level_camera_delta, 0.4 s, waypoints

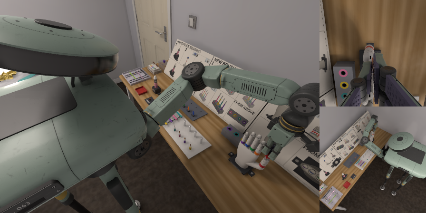R 361 523 307, -1 100 0, -87 -1 -50, 2. Base. Camera 723, -5 67 74, 100 7 0

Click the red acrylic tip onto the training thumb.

R504500502500500499499 B500500500
